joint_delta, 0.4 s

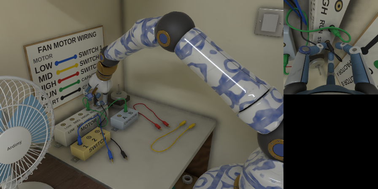R joints 4 52 -13 70 14 29 -5, 752 -145 95, 49 -13 -86, 84 -21 50, 26, tips 0 -21 147, 18 12 148, -17 11 147. Torso joints 525. Base. Camera 74 531 586, 49 -75 -45, -83 -55 0

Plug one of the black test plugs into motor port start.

R543640501172494837532474t500512495i483489491m514491493 B500500500
